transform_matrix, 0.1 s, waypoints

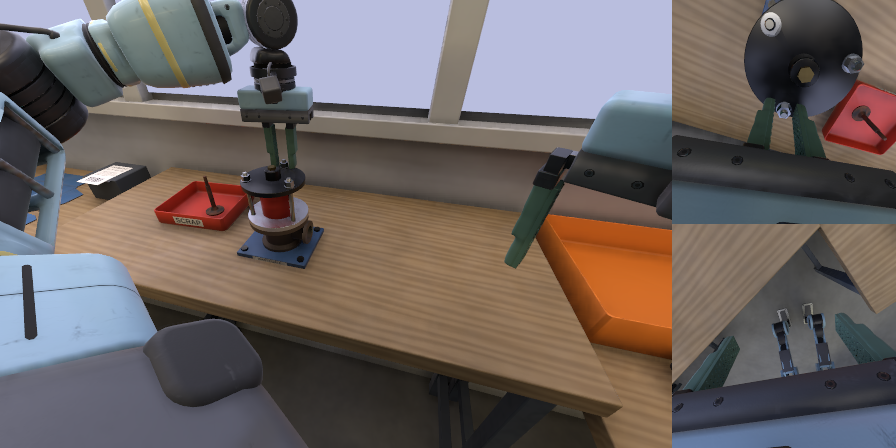R 432 17 207, 0 0 -100, 0 -100 0, 110. L 465 469 161, 0 1 -100, -64 77 1, 22. Camera 203 63 356, 57 58 -58, 71 -70 0
right matrix: 1.000 0.000 0.000 0.432 0.000 -1.000 0.000 0.017 0.000 0.000 -1.000 0.207; gripper: 0.110
left matrix: -0.771 -0.637 -0.003 0.465 -0.637 0.770 0.005 0.469 -0.001 0.006 -1.000 0.161; gripper: 0.022

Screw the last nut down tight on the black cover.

right matrix: 1.000 0.002 0.000 0.432 0.002 -1.000 0.000 0.017 0.000 0.000 -1.000 0.207
left matrix: -0.762 -0.648 -0.002 0.465 -0.648 0.762 0.005 0.467 -0.001 0.005 -1.000 0.175
